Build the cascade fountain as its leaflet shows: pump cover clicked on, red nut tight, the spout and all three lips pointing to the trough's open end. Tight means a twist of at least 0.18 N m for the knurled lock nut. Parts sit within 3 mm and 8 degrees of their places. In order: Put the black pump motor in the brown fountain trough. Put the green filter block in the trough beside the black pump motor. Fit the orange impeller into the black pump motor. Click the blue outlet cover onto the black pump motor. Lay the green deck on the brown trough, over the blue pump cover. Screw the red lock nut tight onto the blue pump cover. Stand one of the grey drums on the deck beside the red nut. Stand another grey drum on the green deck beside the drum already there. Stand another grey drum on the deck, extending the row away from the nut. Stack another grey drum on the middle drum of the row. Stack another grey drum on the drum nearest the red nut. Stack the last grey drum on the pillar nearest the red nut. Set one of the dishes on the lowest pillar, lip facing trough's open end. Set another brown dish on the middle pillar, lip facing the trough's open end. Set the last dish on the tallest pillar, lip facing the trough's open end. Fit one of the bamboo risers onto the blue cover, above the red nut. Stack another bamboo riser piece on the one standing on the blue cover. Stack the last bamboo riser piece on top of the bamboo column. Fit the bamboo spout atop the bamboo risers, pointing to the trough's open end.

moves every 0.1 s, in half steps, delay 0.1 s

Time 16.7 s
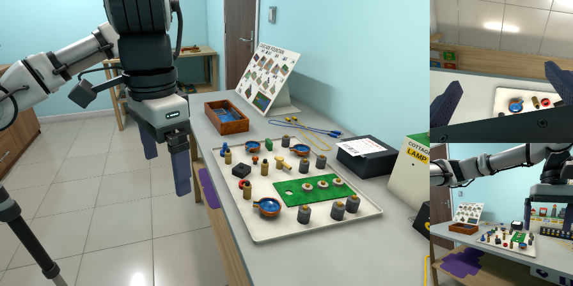C529 R480558330500600500445501583110e456511417

hold
B503502498
B513506492
B525512484
B538517476
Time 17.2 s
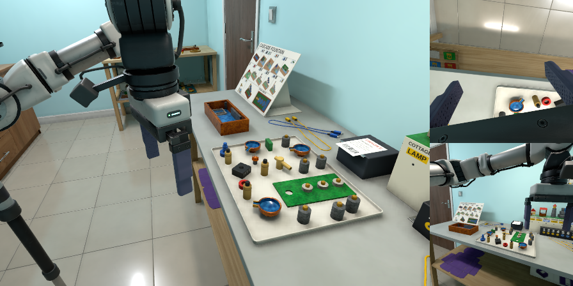C529 R482558331501600500446501584110e458511418

B547522470
B554525465
B556526463
B557525463
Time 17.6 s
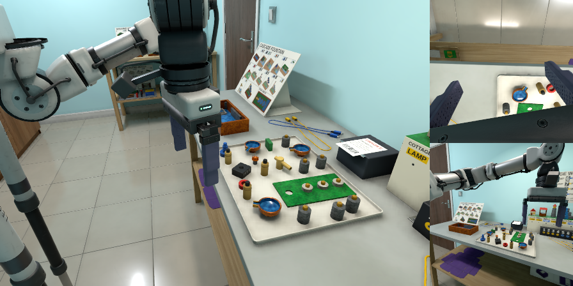C529 R494558337500600500455501589110e481511427

B553524466
B547522469
B538518475
B527513482
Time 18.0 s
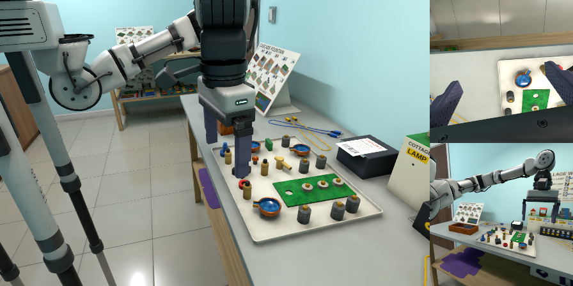C529 R506559342500600499464501593110e501511432

B515507490
hold
hold
hold
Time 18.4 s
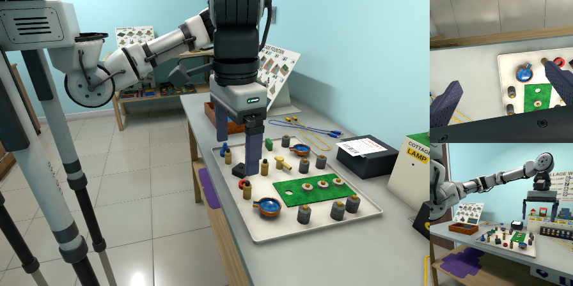C529 R508558342500600500465501594110e504511433

hold
hold
hold
hold
R503496523500494500460
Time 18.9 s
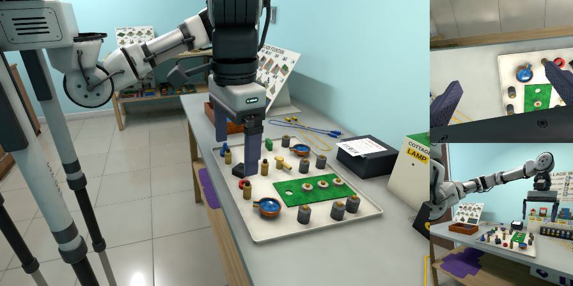C529 R508558342500600500465501594110e504511433

R508496552500482500460
R512520579500456500460
R512548592501432502500
R513560594501416502500
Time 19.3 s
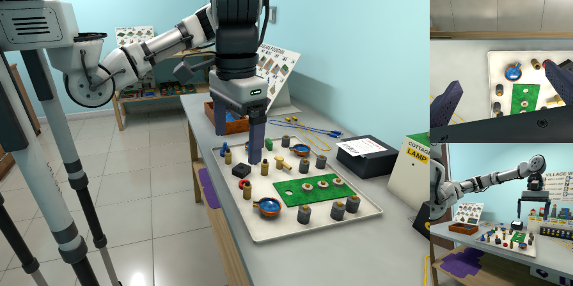C529 R510559352501600499451501587109e500512442

R512558588502410499464
R510554580502408499500
R511552577500408500500
R510552575500408500500
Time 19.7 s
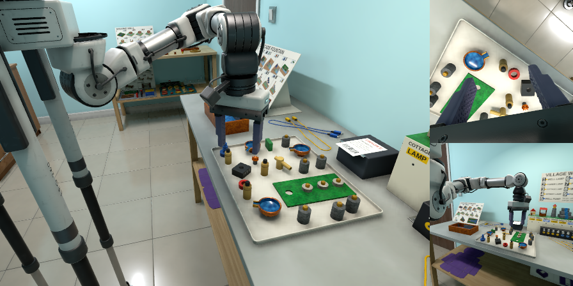C529 R513573372500600500405500532070e487513462

R510552575500408500500
R509554578500408500500
R511556581500408500500
R511558581502416499500
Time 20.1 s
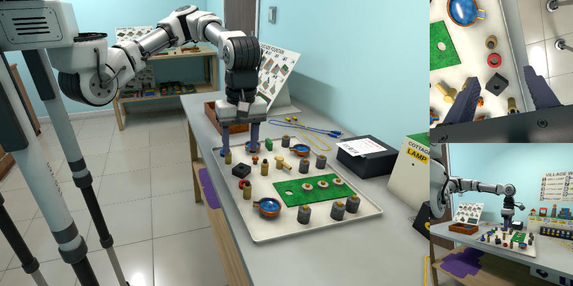C529 R515583387500600500404500473058e479513470

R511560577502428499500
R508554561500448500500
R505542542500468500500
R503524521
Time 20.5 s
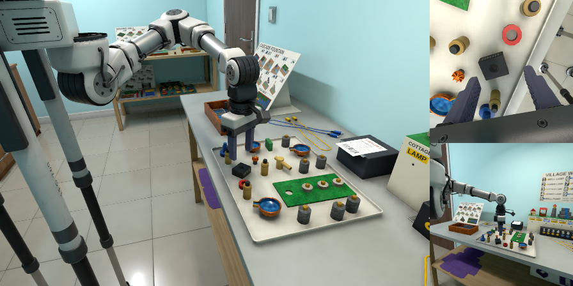C529 R518597403500600500432499426058e469517478

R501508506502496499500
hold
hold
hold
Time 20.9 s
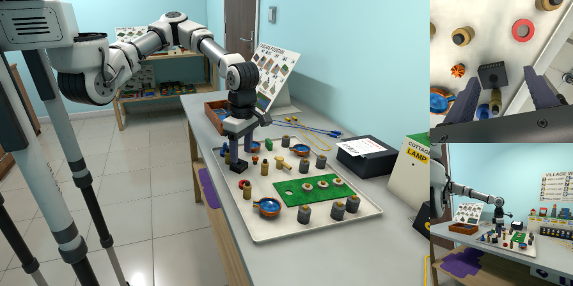C529 R518599405500600500436500424058e469517478

R496494515500486500495
R492490529500468500500
R492490529500444500500
R495494518500424500500
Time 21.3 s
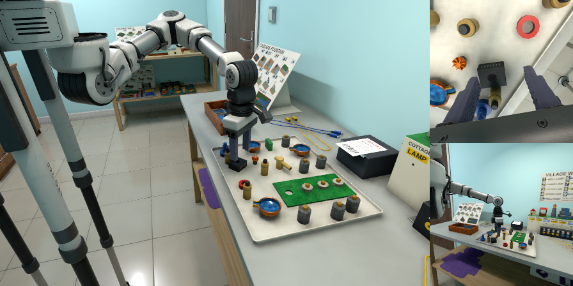C529 R517597409500600500448500414057e465515480

R497498513500414500500
R497500513500410500500e487490504
R496500511500410500500
R498500510500412500500
